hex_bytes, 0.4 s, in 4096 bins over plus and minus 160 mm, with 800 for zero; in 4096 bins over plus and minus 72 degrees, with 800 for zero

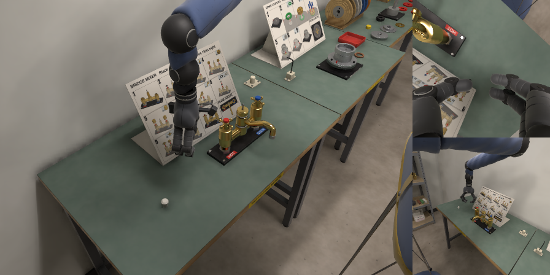R -55 704 714, 1 100 -1, -20 0 -98, 33, tips 0 -28 159, 15 27 160, -15 27 160. Camera 844, 0 69 73, 100 0 0

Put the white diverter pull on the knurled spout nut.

672C1B9EE7FE7FD833C85800800800800800800800800800
